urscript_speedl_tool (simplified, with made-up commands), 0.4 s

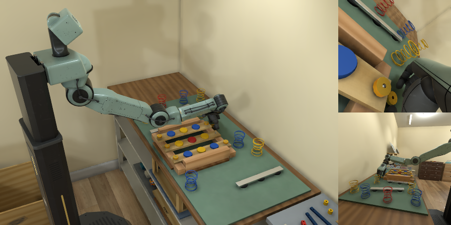R 258 1087 1619, 20 98 5, -26 1 97, 25, tips 22 25 129, 22 87 130, 8 52 89, -13 48 79. Camera 1112, 0 52 85, 100 1 0

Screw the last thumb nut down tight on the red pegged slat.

speedl(in_tool([0.006, 0.002, 0.024, 0.00, 0.00, 0.00]), a=5)
rq_move(219)
set_thumb([0.000, 0.007, 0.000])
set_index([0.001, -0.015, 0.000])
set_middle([0.000, 0.000, 0.000])
set_ring([0.000, 0.000, 0.000])
